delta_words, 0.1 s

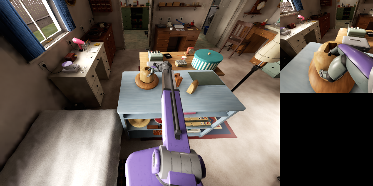R 74 614 789, -62 77 -12, -8 9 99, 36, tips 16 20 122, 21 71 123, 4 71 123, -12 71 119, -27 70 108. Base. Head -12 49. Camera 755, 0 75 66, 100 0 0

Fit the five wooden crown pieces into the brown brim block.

R down 3 away 1 ccw 1 close 15t502529490i500482496m501492498r500495499l501498500 B500500500
